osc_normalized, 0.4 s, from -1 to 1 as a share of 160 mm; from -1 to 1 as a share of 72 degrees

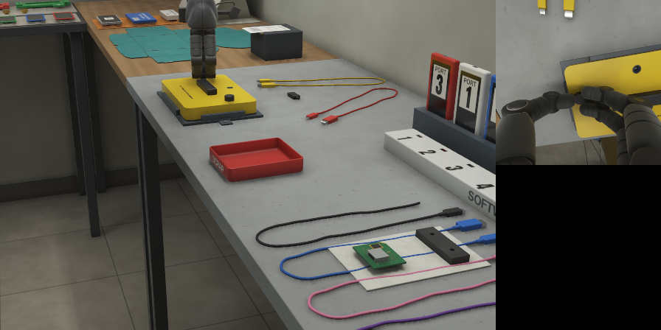R 671 -444 888, -1 0 -100, -85 -53 1, 7, tips 0 -16 157, 15 14 160, -15 13 160. Base. Camera -636 -1196 1278, 83 41 -37, 44 -90 -1

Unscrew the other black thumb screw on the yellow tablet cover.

[-0.007, 0.000, 0.001, 0.004, 0.005, 0.576, 1.00, 0.000, 0.000, 0.000, 0.000, 0.000, 0.000, 0.000, 0.000, 0.000, 0.000, 0.000, 0.000]
